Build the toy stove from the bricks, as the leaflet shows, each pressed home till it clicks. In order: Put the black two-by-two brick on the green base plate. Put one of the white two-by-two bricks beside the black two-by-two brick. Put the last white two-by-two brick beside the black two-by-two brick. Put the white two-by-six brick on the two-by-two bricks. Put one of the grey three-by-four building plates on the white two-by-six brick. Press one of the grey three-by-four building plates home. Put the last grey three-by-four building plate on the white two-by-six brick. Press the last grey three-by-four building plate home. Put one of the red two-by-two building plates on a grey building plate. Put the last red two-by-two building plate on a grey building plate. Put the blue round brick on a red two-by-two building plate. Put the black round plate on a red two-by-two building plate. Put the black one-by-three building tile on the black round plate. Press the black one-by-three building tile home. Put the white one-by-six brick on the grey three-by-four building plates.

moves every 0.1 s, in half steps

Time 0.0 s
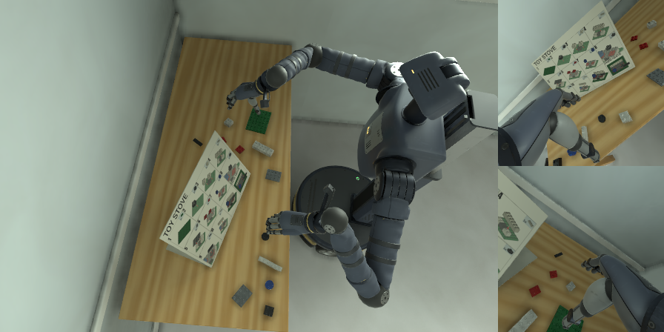C564 R504734430500600500403500523096t515488623i521606624m504606625r487607622l472604602e574717484 L540742316500600500597500477096t515512623i521394624m504394625r487393622l472396602e604745263

R500502500 L500502500
B505500503
B519500509
B534500516
B544501521
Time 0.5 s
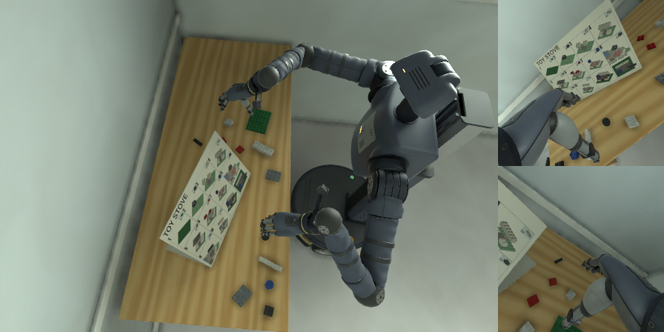C564 R494733428500600500402500520096t515488623i521606624m504606625r487607622l472604602e565717484 L533741315500600500598500480096t515512623i521394624m504394625r487393622l472396602e600745264

B545501522
R500502498 B536501517
R506498499 B520500509
hold
hold
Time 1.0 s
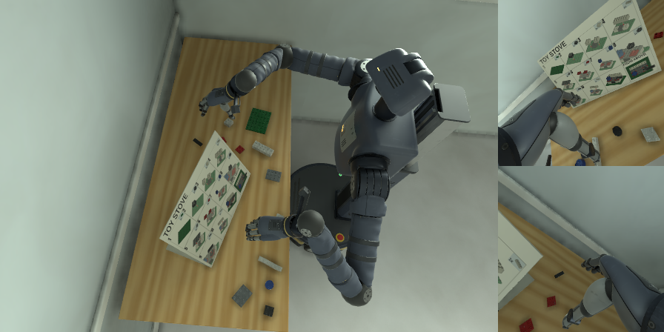C564 R479734423500600500401500516096t515488623i521606624m504606625r487607622l472604602e545717482 L523742312500600500599500484096t515512623i521394624m504394625r487393622l472396602e591745265

hold
hold
hold
hold
hold
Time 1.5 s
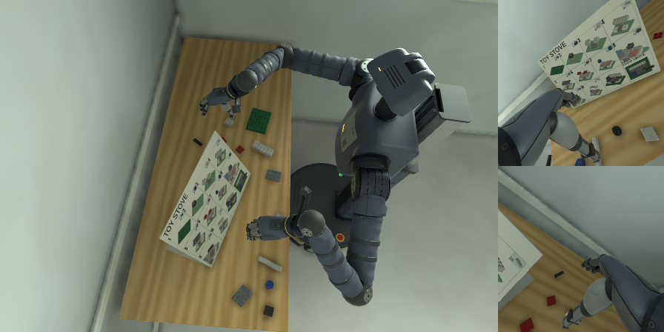C564 R480734424500600500401500516096t515488623i521606624m504606625r487607622l472604602e545717483 L523742313500600500599500484096t515512623i521394624m504394625r487393622l472396602e591745265

hold
hold
hold
Lr500502501
Li501500500m501500500r500525500l501510505
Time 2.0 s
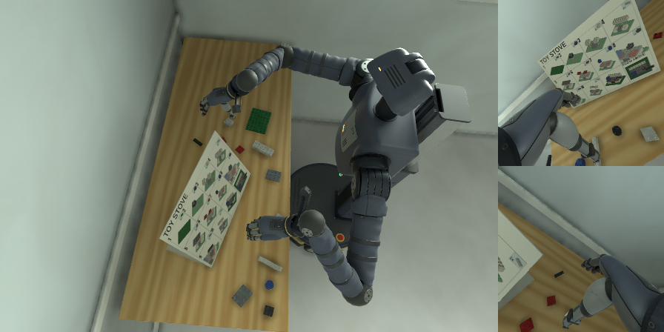C564 R480734424500600500401500516096t515488623i521606624m504606625r487607622l472604602e545717483 L523742313500600500599500484096t515512623i521394624m504394625r487395622l472396602e591745265

Li502500500m502500500r501555484l504540505
Li502500500r502558458l507562483
Lr502535448l506550456
Lr501511464l503521457
Lr501501485l500501478
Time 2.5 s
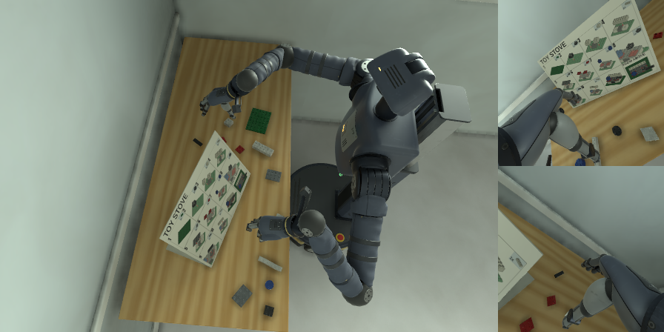C564 R480734424500600500401500516096t515488623i521606624m504606625r487607622l472604602e545717482 L523742313500600500599500484096t515512623i523394624m506394625r490460568l479462565e591745265

Ll500499495
R503502505 L501504496500502500500t500495501i500508501m500505500l500499496
R511504521500494500500 L501512482500514500500t500488501i500515501m500512500
R518506542500488500500 L501522463500528500500t500487501i501514500m500512500
R528508561500480500500 L503530449500546500500t500487500i501511500m500512500
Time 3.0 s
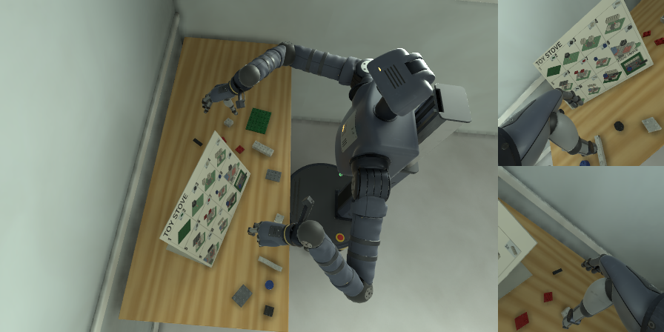C564 R482734430500600500400500510096t515488623i521606624m504606625r487607622l472604602e548718487 L524745307500600500595500470076t515499624i524410625m506406625r490460566l478461560e594750267

R535508575500474500500 L504536435500558500500t500488500i500512500m500512500
R539510588500472500500 L503544422500564500500t500487500i500511500m500512500
R543510598498472500500 L503548416500566500500t500495500i500505500m500511500e525488492
R547512601499472498500 L504550412498566500500t500496500i500503500m500505500e522466477
R547510601500472498500 L504548412498566501500t500497500m500503500e512450470
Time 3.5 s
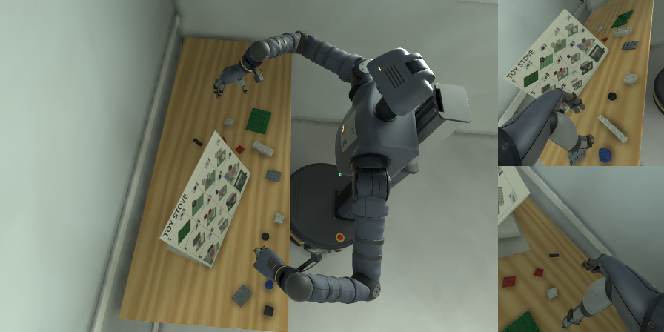C564 R494737455500600500401500484096t515488623i521606624m504606625r487607622l472604602e566723510 L525756285501600501561500421050t515487624i524422625m506421625r490460566l478461560e602753268

R545510598500472500500 L504548412500566502500t500496500e503436466
R545512600500472500500 L504550412500566502500t500497500i500503500m500503500r500500499e488430466
R547512601500472498500 L504552412498566501500t500490499i499506500m500506499r500500497l500500498e473422466
R545512600499474498500 L501552416498566500500t500499500i500499500m501500500r499500500l500501500e460418471
R542510593498474500500 L499550421498566500500t500502500i500497500r500500501e446416478
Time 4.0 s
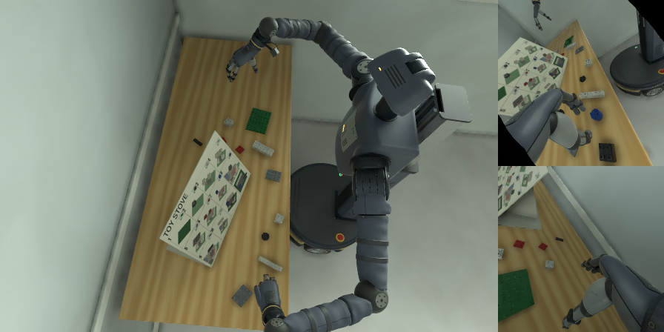C564 R506739481500600500409500459096t515488623i521606624m504606625r487607622l472604602e590723525 L525770262501600501504501400041t515480624i523425625m506425625r490460565l478461559e597734260

R538510584500474500500 L501546432500564502500e440402483
R530508569500478500500 L503542447500552502500m500499500e443382488
R522506551500484500500 L502536461498536501500e440378501
R512504528 L499524479e456426510
R504504509 Le484474506
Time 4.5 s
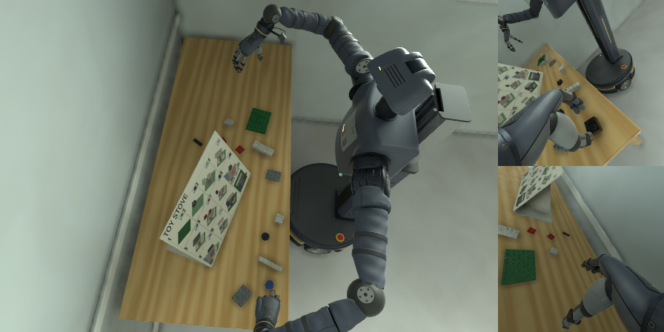C564 R512740495499600499416499446096t515488623i521606624m504606625r487607622l472604602e602721529 L526778252500600500471500404046t515483624i524423625m507423625r490460566l478461560e583708258

hold
hold
hold
hold
R500504500 L498502501
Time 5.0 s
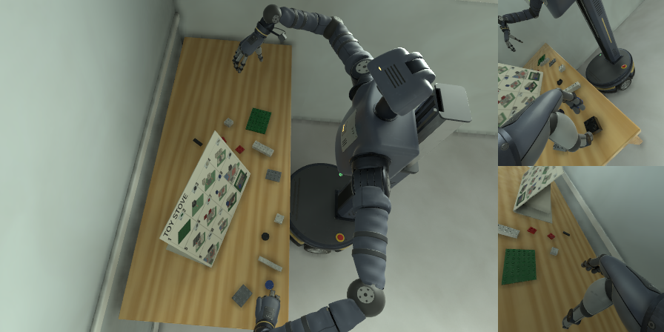C564 R512740495500600500416500446096t515488623i521606624m504606625r487607622l472604602e603721529 L526778252500600500471500404046t515483624i524423625m507423625r490460566l478461560e583707258

R500506500 L498502501500502500500
hold
hold
hold
L499504498
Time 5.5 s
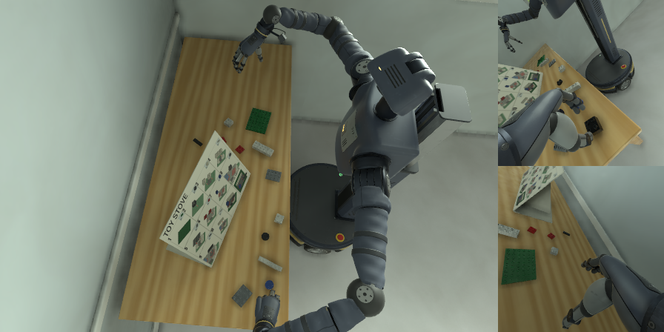C564 R512741495500600500416500446096t515488623i521606624m504606625r487607622l472604602e603721529 L526778252500600500470500405046t515483624i524423625m507423625r490460566l478461560e582707258

L499512496
L500520494
L500528494
L499532498
L500530500
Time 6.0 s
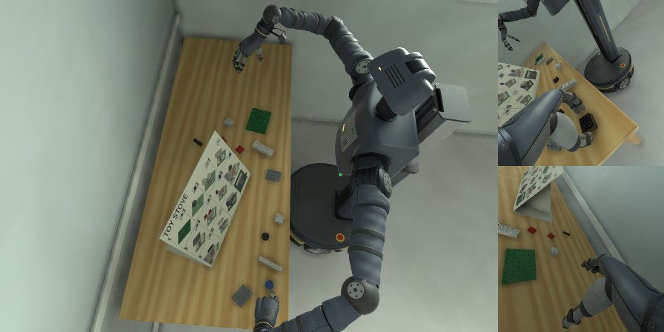C564 R512741495500600500416500446096t515488623i521606624m504606625r487607622l472604602e603721529 L526784251500600500470500405046t515483624i524423625m507423625r490460566l478461560e577704260

L500524500
L498514500
hold
hold
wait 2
L500504498
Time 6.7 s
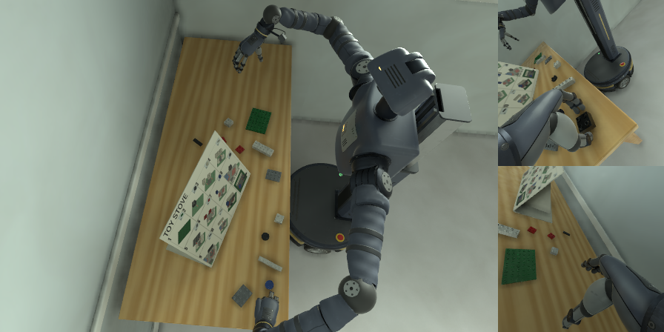C564 R512741495500600500416500446096t515488623i521606624m504606625r487607622l472604602e603721529 L526786251500600500470500405046t515483624i524423625m507423625r490460566l478461560e576704260

hold
L500502498
hold
hold
hold
Lt500495500i500505500m500505500
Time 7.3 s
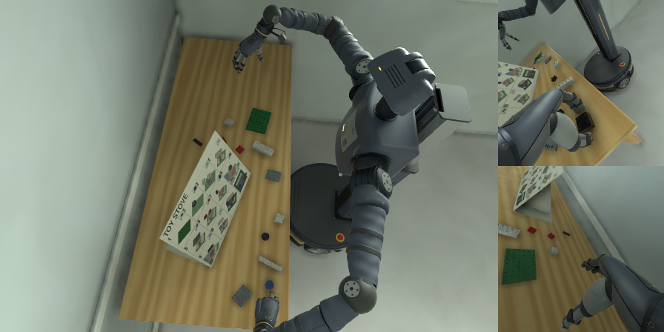C564 R512741495500600500416500446096t515488623i521606624m504606625r487607622l472604602e603721529 L526786251500600500470500405045t515483624i524423625m507423625r490460566l478461560e576704260

hold
Lt500495500i500505500m500505500
Lt500496500i500505500m500505500
Lt500496500i500505500m500505500
Lt500496500i500505500m500505500
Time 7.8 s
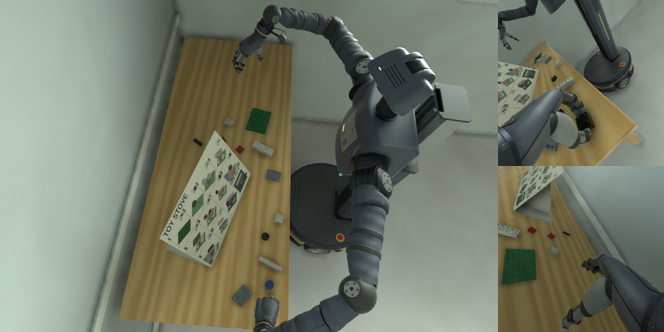C564 R512741495500600500416500446096t515488623i521606624m504606625r487607622l472604602e603721529 L526786251500600500470500405030t515476624i524431626m507432625r490460566l478461560e576704260

Lt500499500i500505500m500505500
Lt500496499i500502499m500502499
Lt501484496i499506498m499506497r500499498l501499498
Lt502473492i499511497m499510496r500500497
L498500500t503472490i498513496m499512495r500500497l501499497
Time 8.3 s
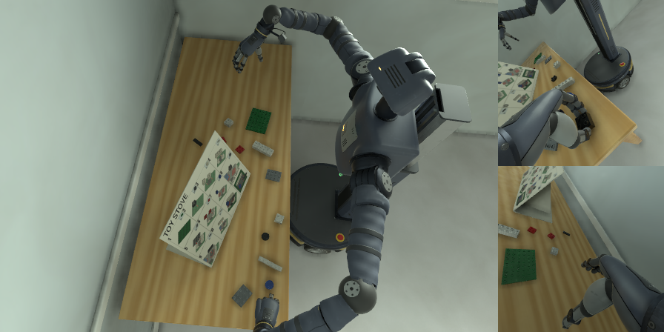C564 R512741495500600500416500446096t515488623i521606624m504606625r487607622l472604602e603721529 L526786251500600500470500405026t515474624i524433625m506433625r490460564l479461558e576704260

L500496500t503472491i498514496m500514495r500500497
L494488499i498515496r500500497l500500498
L487478495500502500500t502473491r500500497l500500498
L478464497500504500500r500500497l500500498
L473454508500504500500
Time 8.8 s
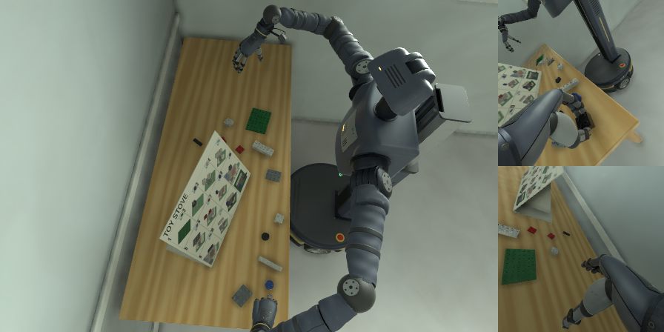C564 R512741495500600500416500446096t515488623i521606624m504606625r487607622l472604602e603721529 L523779250500600500468500405026t515474624i523433626m507433625r491460559l479460554e574702261

L471452532r500499497l500499498
L479458565500500500500e520488493
L487466590500496500500
L493474601500494500500r499499499l500499498
R500500500 L496480604502492499500e543570484
